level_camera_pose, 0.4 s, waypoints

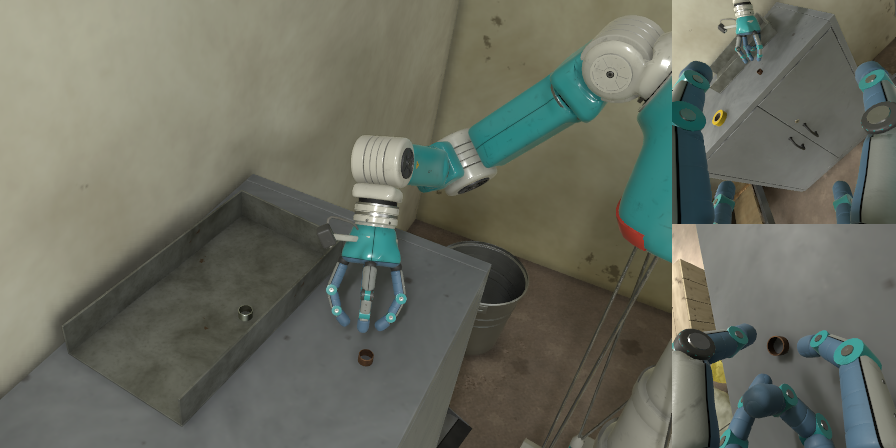R 95 687 653, -6 78 -62, 8 63 78, 6, tips 0 -36 123, 23 0 123, 0 -17 79, -23 0 123. L 523 530 420, -71 43 56, 59 -7 80, 126, tips 0 73 123, 73 0 123, 0 -73 123, -73 0 123. Camera 734, 5 63 78, 100 -8 0
R524672413494578438508563578006t500500500i500500500m500500500r500500500 L631633355429543556559493580126t500500500i500500500m500500500r500500500

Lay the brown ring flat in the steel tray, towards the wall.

R525678407494578438508562578006
